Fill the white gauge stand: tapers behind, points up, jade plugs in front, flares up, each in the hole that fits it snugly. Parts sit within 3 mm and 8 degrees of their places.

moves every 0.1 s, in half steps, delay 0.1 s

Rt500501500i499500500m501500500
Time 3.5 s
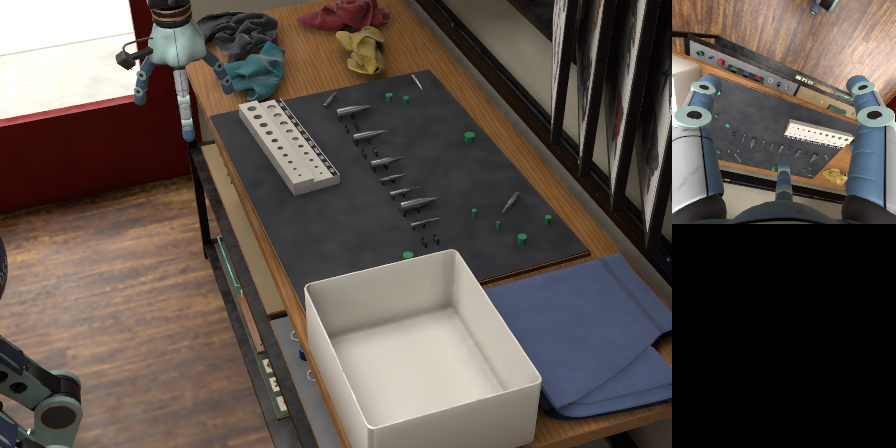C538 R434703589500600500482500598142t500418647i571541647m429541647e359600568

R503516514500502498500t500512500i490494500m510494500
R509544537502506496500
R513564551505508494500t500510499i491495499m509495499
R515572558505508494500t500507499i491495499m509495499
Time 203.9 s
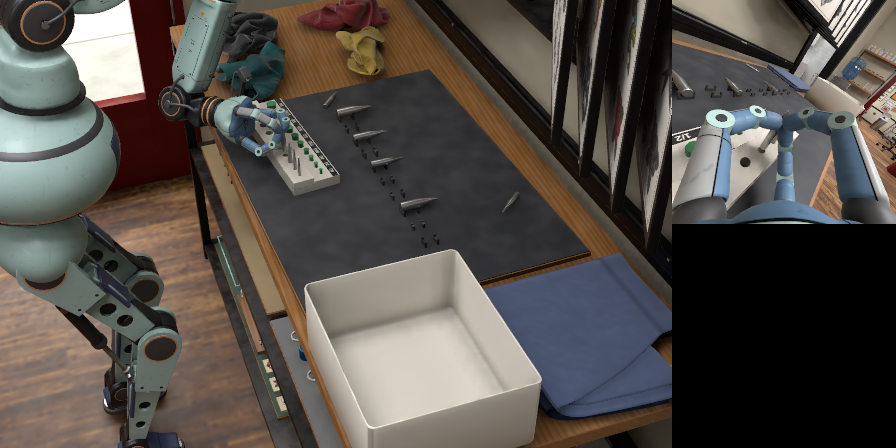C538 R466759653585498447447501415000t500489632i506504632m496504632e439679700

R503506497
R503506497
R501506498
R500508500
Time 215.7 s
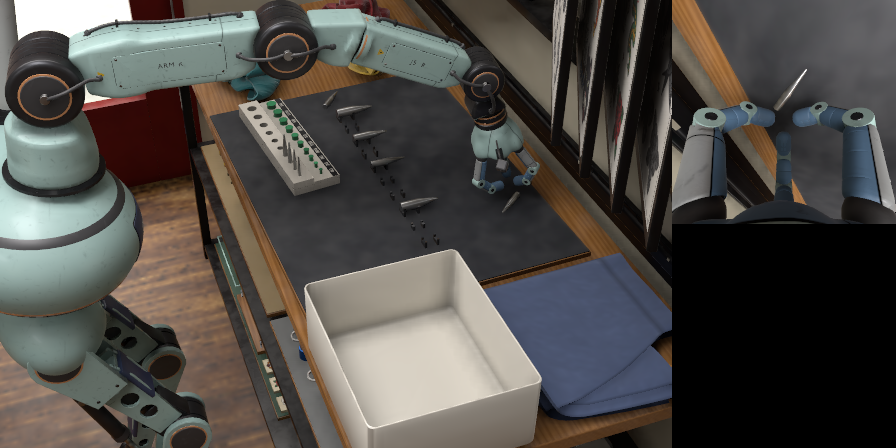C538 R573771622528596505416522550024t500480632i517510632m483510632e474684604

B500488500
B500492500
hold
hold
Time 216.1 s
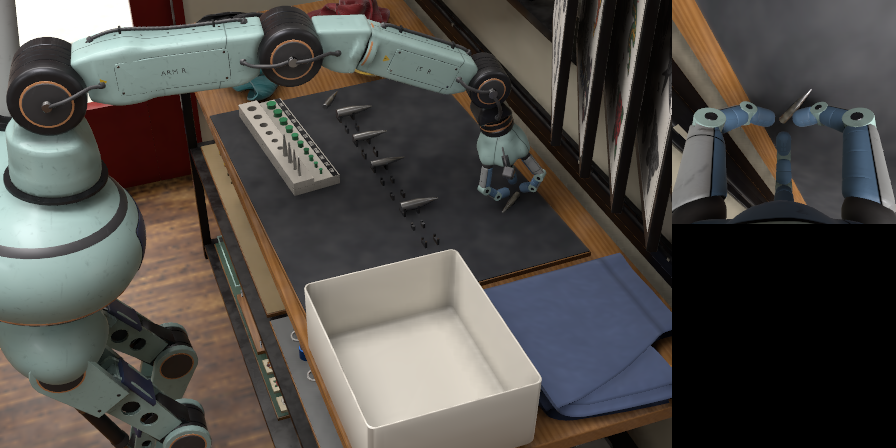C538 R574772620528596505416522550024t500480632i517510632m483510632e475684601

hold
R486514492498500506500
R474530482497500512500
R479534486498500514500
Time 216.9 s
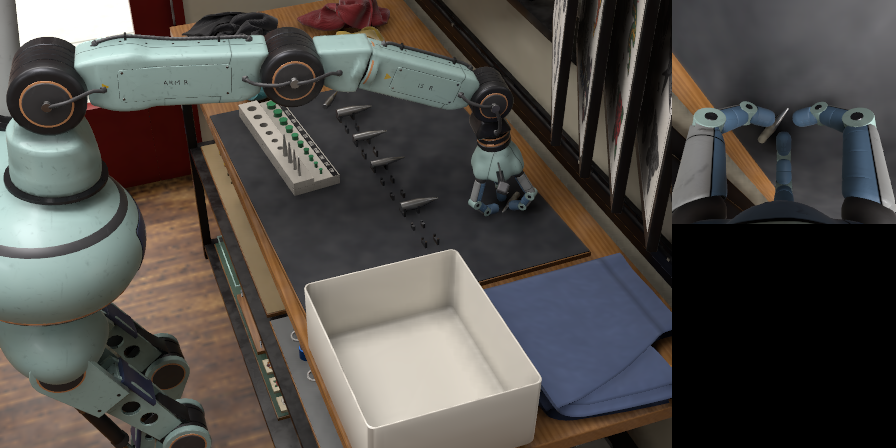C538 R569779617518598503414514550024t500480632i517510632m483510632e476693600

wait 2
R500502500
R501504498
R501504498
R500504500
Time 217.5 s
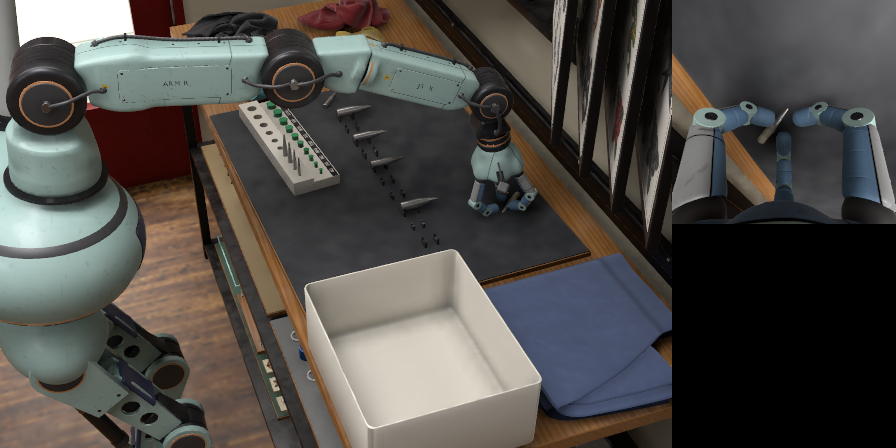C538 R569779617518598503414514550024t500480632i517510632m483510632e476694600

R500504500
R500504500
R500506500
R500500500
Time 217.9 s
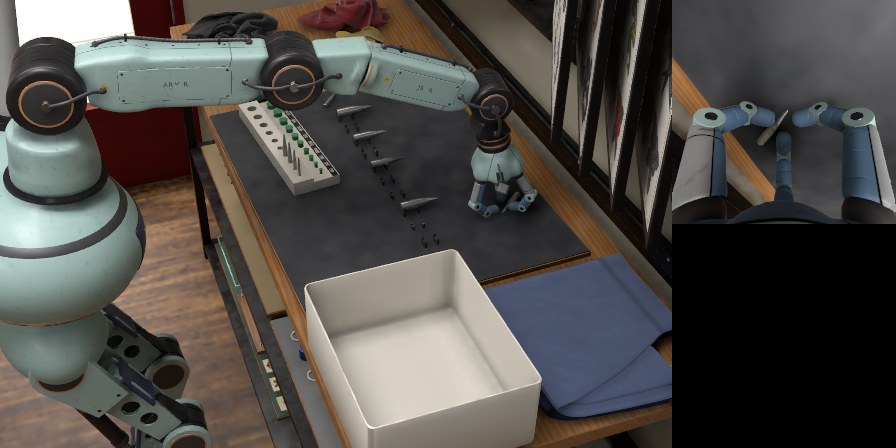C538 R569780617518598503414514550023t500480632i516509631m483510632e476695600

hold
Ri501501501
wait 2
Ri501501501
hold
R502504499
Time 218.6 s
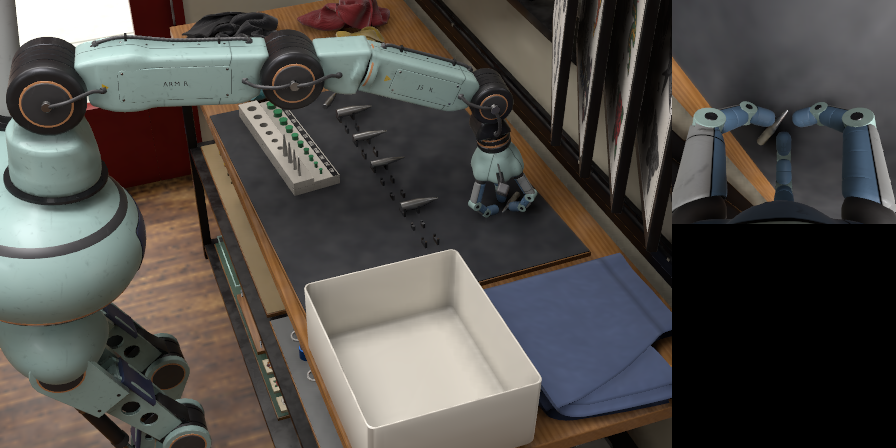C538 R569780617518598503414514550023t500480632i517510632m483510632e476694600

Rt500505500i496498501m504498500
R500506500
R502506501m504498500
Rt500504500i497498501m504498500
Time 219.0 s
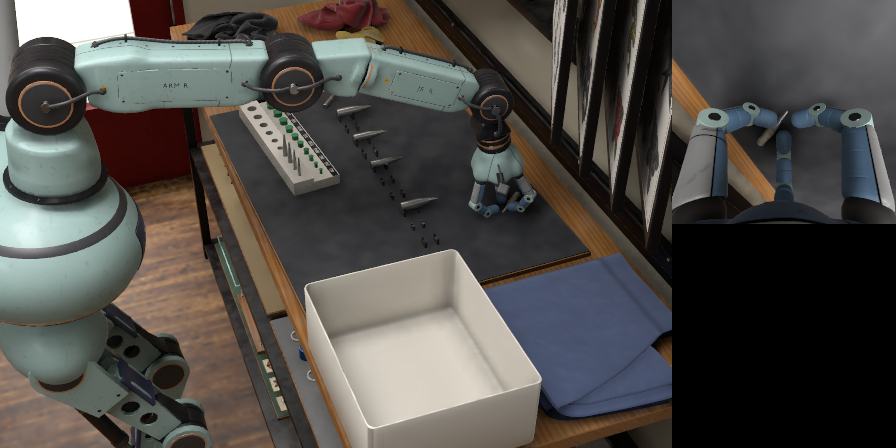C538 R569780617518598503414514550016t500484632i514508632m486508633e475695599

Ri497498501m504498500
Rt500504500i497498501m504498500
Rt500502500i497498501m504497500
Rt500499500i497498501m504497500
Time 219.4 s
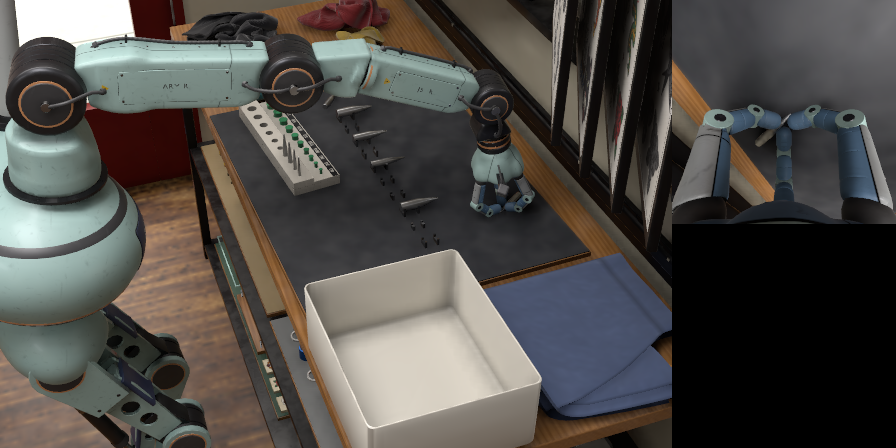C538 R569780617518598503414514550008t500488633i510506632m490506633e475696599

Ri497498501m505497500
Ri497498500m505497499
Ri496498501
Ri496498500
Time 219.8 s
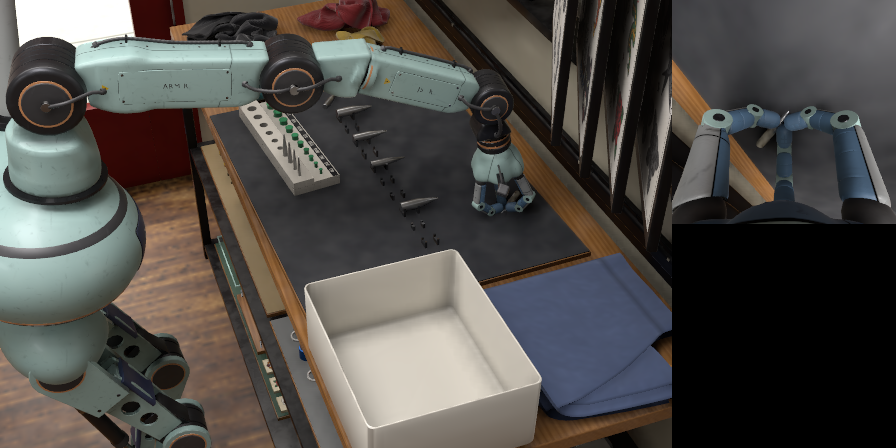C538 R569780617518598503414514550004t500486633i507504632m494504633e475696599

Rt500503499i498499499m503498498
Rt500509495i491495492m511493491
Rt500514490i485491485m518490483
Rt500516487i482489481m520488479
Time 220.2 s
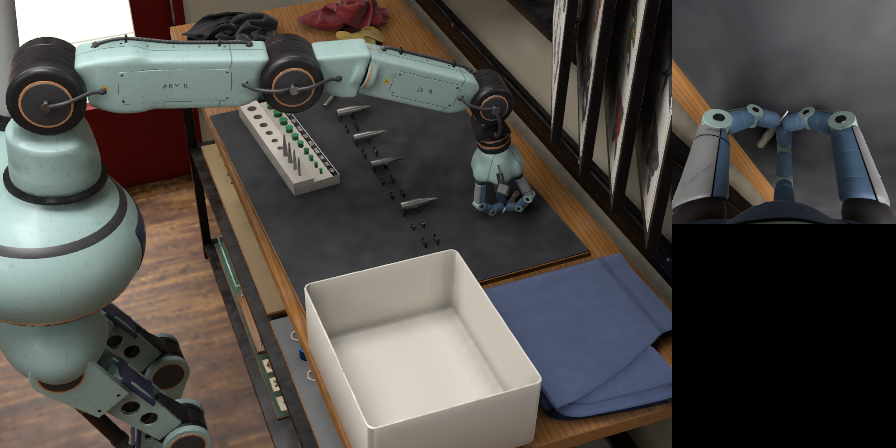C538 R569780617518598503414514550002t500487633i506504632m495504632e475696599

Rt500516488i481489482m520487480
hold
hold
hold
hold
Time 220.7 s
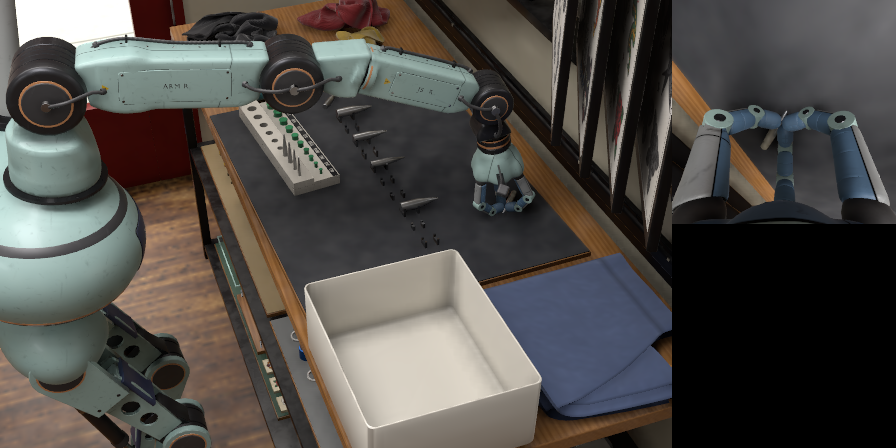C538 R569780617518598503414514550001t500487633i506503632m496504632e475696599

hold
R491492504499506502500
R477482508501512504500
R463476515500518508500
R452476516501522513500t500514490i483491484m517488483
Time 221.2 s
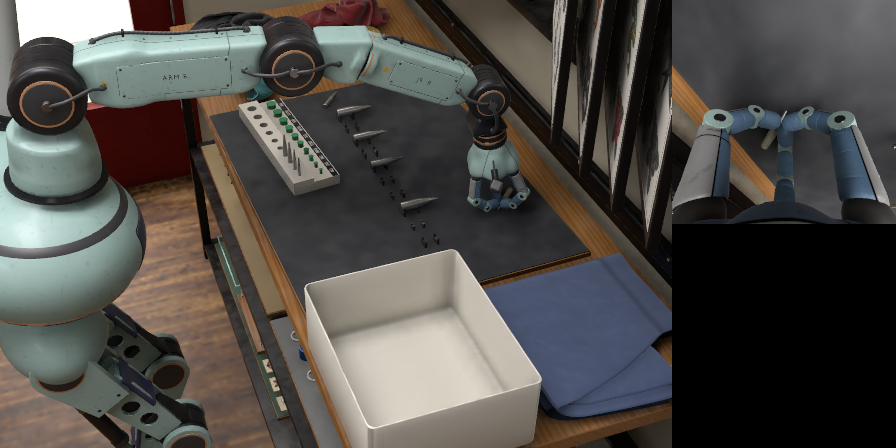C538 R563777619514599502419510558001t500487633i506503632m496504632e475685601

R447478519500526515500t500516488i481490481m519487480
R445480520500530515500
R442482522500532515500
R447482521500536515500
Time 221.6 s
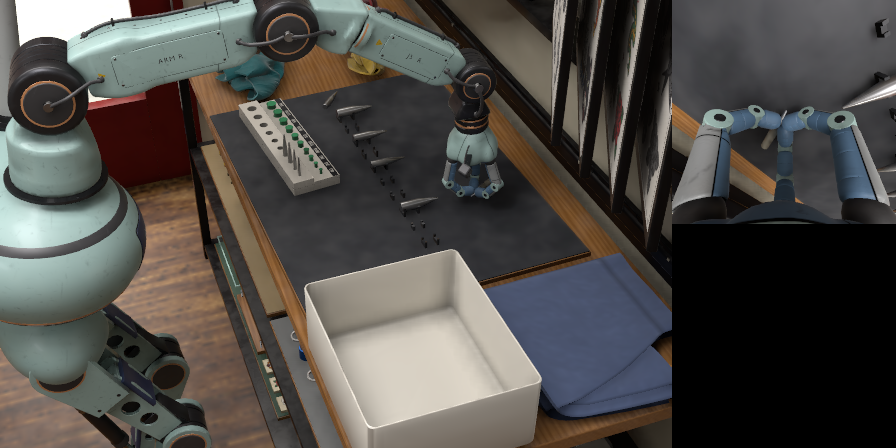C538 R550773623504600500434502575001t500488633i506503632m496504632e473672604

R468488512501560511500
R489498503501588504500
R500500500501600502500
R500500500501602502500
